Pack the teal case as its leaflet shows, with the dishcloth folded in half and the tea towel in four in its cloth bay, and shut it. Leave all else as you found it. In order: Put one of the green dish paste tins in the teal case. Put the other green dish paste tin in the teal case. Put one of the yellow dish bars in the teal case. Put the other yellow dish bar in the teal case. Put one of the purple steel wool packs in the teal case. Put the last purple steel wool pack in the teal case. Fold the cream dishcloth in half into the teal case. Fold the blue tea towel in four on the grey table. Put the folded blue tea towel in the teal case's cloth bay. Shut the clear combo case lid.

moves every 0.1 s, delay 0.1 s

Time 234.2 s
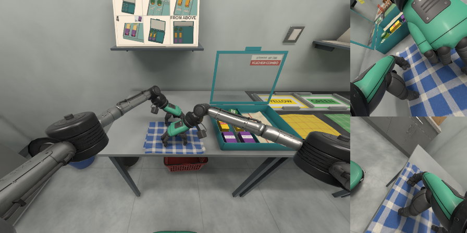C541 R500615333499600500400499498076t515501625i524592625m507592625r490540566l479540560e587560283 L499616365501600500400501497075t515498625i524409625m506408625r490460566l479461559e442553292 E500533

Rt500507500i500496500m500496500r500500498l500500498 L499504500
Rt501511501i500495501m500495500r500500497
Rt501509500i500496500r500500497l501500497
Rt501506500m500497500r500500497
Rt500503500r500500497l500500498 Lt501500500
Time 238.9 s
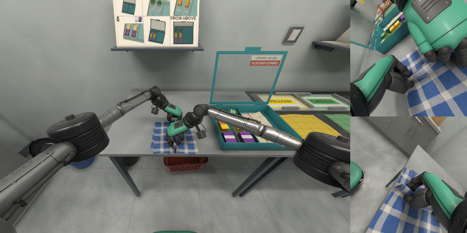C541 R499616333499600500400499497002t516539622i523558625m506556624r490543556l478542551e586560283 L499616365501600501400501497001t514468625i523452625m502452625r490460560l479460554e442553293 E500533

R501478501 L498476501m503508495r500499498l500499498
R499470499499499500500 L499468499r500499498
R498468495499498499500 L496466494499499500500m501509495
R497468490500497499500 L493466487499497500500t503475491m498510495r500499499l500499499
R495468485500496500500 L488467482500494500500r500498499e456488494
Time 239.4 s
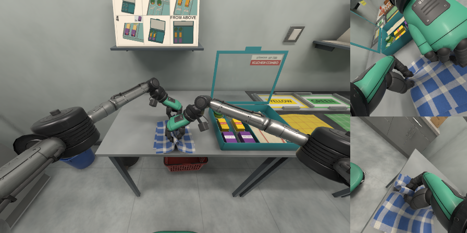C541 R499605332499600500400499496001t516540622i523556624m506556624r490543556l478542551e587556284 L498604364501600500400501497001t514467625i524452625m507451625r490459556l478459551e435549293 E500533

R492469478499494500500 L485469476500493500500e452487490
R491469474499492499500 L483469472499492500500
R491469473500491499500m500492496e501486504 L482470470499492500500
R491469473500492500500 L482470471499492500500
R491470473499492500500i499491497 L482470471499492500500
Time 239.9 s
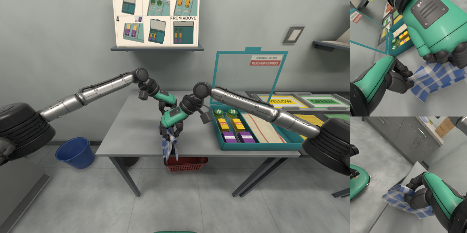C541 R496588321500600500401500485001t516540622i523556624m506555624r490543556l478542551e589550285 L491588352500600501401500484000t513467625i524452625m503452625r490457556l478458551e412543287 E500533

R491470473499492500500t501515494 L483470472499492500500
R492471474500492500500 L483471473499493500500
R493474477500493500500 L485475476499494500500e477486483
R494481483499495500500 L489480481499495500500
R496488489499496500500 L493487488499497500500
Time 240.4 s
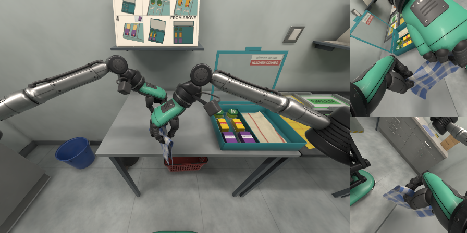C541 R491573308500600500404500471001t517540622i523556625m507555624r490543556l478542551e588544287 L482573338500600501404500471000t513467625i524452625m503452625r490457556l478458551e396537277 E500533

hold
R500498499
L500500500
hold
hold
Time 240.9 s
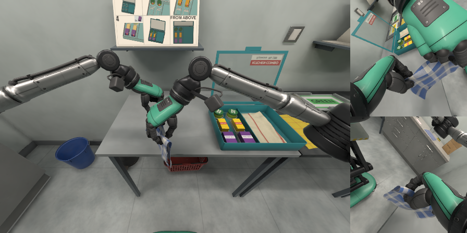C541 R490570305500600499405500468001t517540622i523556625m507555624r490543556l478542551e587543287 L480570334500600500405500469000t513467625i524452625m503452625r490457556l478458551e394535275 E500533

hold
hold
hold
hold
hold
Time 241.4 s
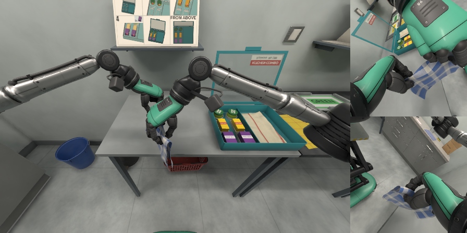C541 R490570305500600499405500468001t517540622i523556625m507555624r490543556l478542551e587543287 L480570334500600500405500469000t513467625i524452625m503452625r490457556l478458551e394535275 E500533

hold
hold
hold
hold
hold
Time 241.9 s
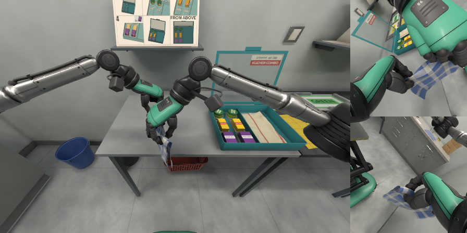C541 R490570305500600499405500468001t517540622i523556625m507555624r490543556l478542551e587543287 L480570334500600500405500469000t513467625i524452625m503452625r490457556l478458551e394535275 E500533

hold
B503497497
B508492493
B514485487
B519478481
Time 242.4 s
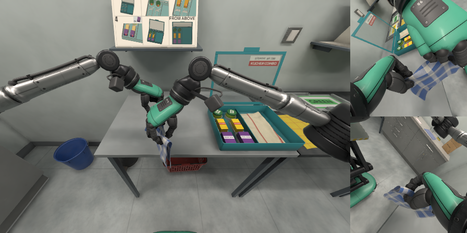C541 R490570305501600500405500468001t517540622i523556625m507555624r490543556l478542551e588544288 L480570335501600500405501469000t513467625i524452625m503452625r490457556l478458551e394535276 E500533

B525472476
B529467472
B533463468
B535460465
B537458464
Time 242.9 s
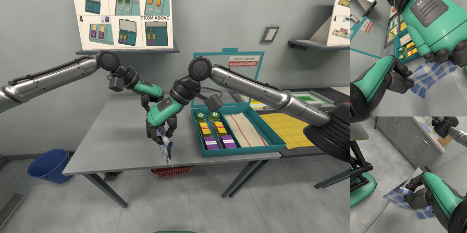C541 R490570305500600500405500468001t517540622i524556625m507555624r490543556l478542551e587543288 L480570334500600500405500469000t513467625i524452625m503452625r490457556l478458551e394535275 E500533

B537457464
B537458464
B535460465
B533463468
B529467471
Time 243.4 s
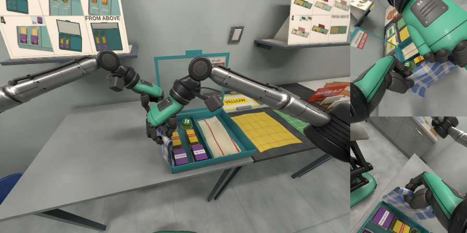C541 R490570305500600499405500468001t517540622i524556625m507555624r490543556l478542551e586543287 L480570334500600499405500469000t513467625i524452625m503452625r490457556l478458551e393535275 E500533

B525472475
B520478480
B515484486
B508491492
hold
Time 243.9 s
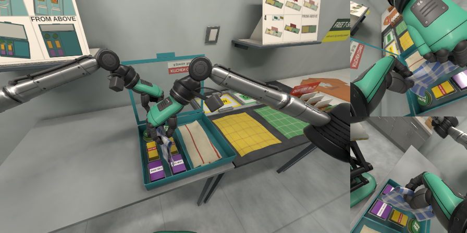C541 R490570305500600499405500468001t516540622i524556625m507555624r490543556l478542551e586543287 L480570334500600499405500469000t514467625i524452625m503452625r490457556l478458551e393535275 E500533

hold
hold
hold
hold
Rt501516494
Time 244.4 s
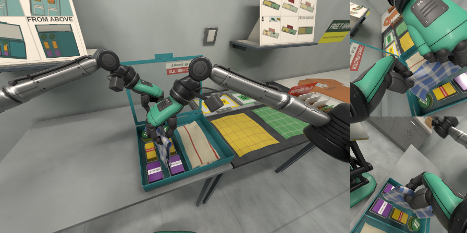C541 R490570305500600499405500468001t516540622i524556625m507555624r490543556l478542551e587543288 L480570334500600500405500469000t514467625i524452625m503452625r490457556l478458551e394535275 E500533

hold
hold
Rm499491496
Ri498490497
hold
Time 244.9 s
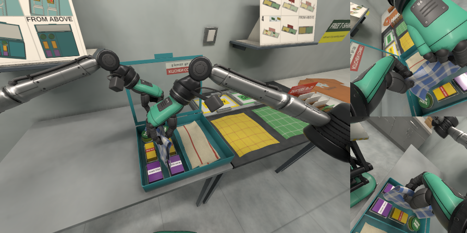C541 R490570305500600499405500468001t516540623i524556625m507555624r490543556l478542551e587543287 L480570334500600500405500469000t514467625i524452625m503452625r490457556l478458551e394535275 E500533

R504503503m498491496 L504503503
R511509510t501517494i498490496 L511509510
R519516517 L520516517
R525520520 L526520521
R527519519501500500500t501518493m500490495 L528520519501499500500
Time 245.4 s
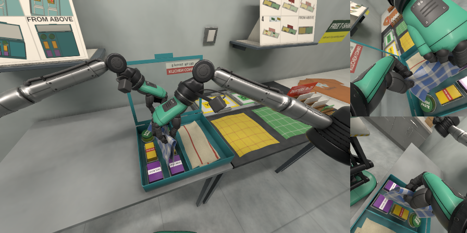C541 R494574309500600499405500468000t516540623i523555625m506555625r490543556l478542551e589545286 L484573338500600499405500469000t514467625i524452625m503452625r490457556l478458551e398537279 E500533

R526516515i498489496 L526516515
R525514510 L525514510
R525513508 L525513508
R525513508 L526513508e522502511
R525515509 L525514509
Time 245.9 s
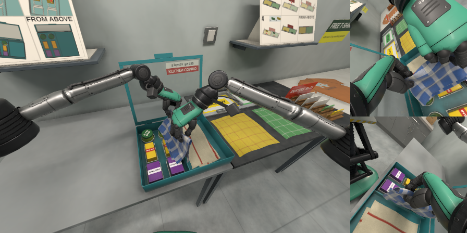C541 R508582316500600500405500468000t516540623i524555626m507555625r490543556l478542551e596549281 L498582346500600500405500468000t514467625i524452625m503452625r490457556l478458551e410540287 E500533

R523515508 L523515508
R520515506e510501492 L520515506
R518514505 L517515505
R516515505 L516516505
R516516505 L515516505
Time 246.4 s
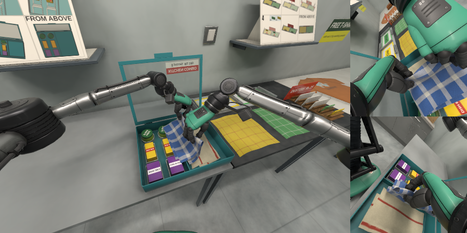C541 R519590320500600500405500468000t516540623i524555626m507555625r490543556l478542551e602550276 L509590350500600500405500468000t514467625i524452625m503452625r490457556l478458551e421543291 E500533

R516517505 L516516505
R516517505 L516516505
R515516505 L516516505
R515516505 L515516505
R515516505 L515516505
